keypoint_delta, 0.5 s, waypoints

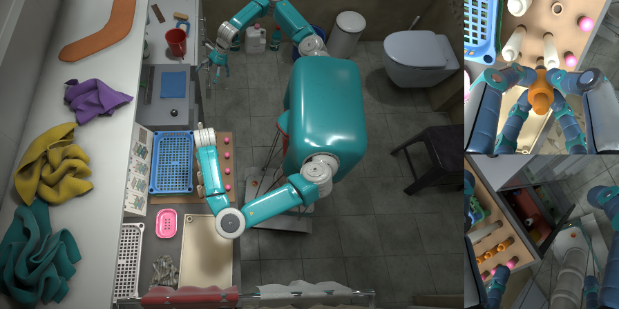R -75 1088 915, -34 92 -18, 92 37 13, 126, tips 0 -75 122, 58 0 123, 0 77 121, -58 0 123. L -78 1099 466, 0 100 0, 47 0 88, 16, tips 0 14 123, 15 0 123, 0 -15 123, -15 0 123. Base. Camera 1316, 1 91 42, 100 -1 0

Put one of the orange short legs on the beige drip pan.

R500500500t500500500i499500500m500500500r500500500 L427498315492501486506501512t500488494i484500491m500515492r515500492 B500500500
